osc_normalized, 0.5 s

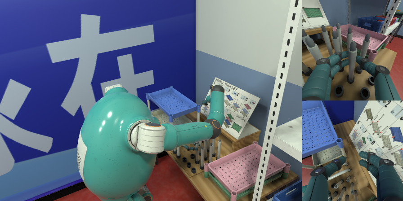R 640 158 923, 29 62 -73, 93 -37 5, 31, tips 0 -25 145, 12 24 147, -12 24 147. L 459 54 705, 64 -69 -34, -73 -68 1, 13, tips 0 15 145, 12 -15 146, -12 -16 146. Base. Camera -152 -852 1660, 31 82 -48, 91 -40 -10

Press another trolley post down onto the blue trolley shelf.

[0.000, 0.000, 0.000, 0.000, 0.000, 0.000, 0.51, 0.000, 0.000, 0.000, 0.000, 0.000, 0.000, 0.000, 0.000, 0.000, 0.001, 0.002, 0.175, 0.000, 0.000, 0.000, 1.00, 0.000, 0.000, 0.000, 0.000, 0.000, 0.000, 0.000, 0.006, -0.001, 0.000, 0.000, 0.000]
